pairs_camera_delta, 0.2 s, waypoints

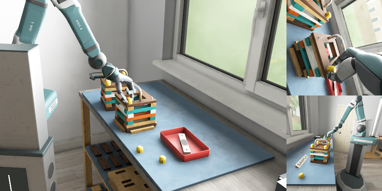R -64 19 1365, 29 95 12, 69 -29 66, 11, tips 15 28 124, 16 63 125, 6 44 70. Base. Camera 714, 3 -92 -38

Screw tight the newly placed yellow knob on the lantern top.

position x=+0 y=-1 z=-1 rotation rx=+4.1 ry=+4.5 rz=+5.8 grip=-11 thumb thumb_x=+2 thumb_y=+23 thumb_z=-8 index index_x=+4 index_y=-23 index_z=-10 middle middle_x=+0 middle_y=+0 middle_z=-3
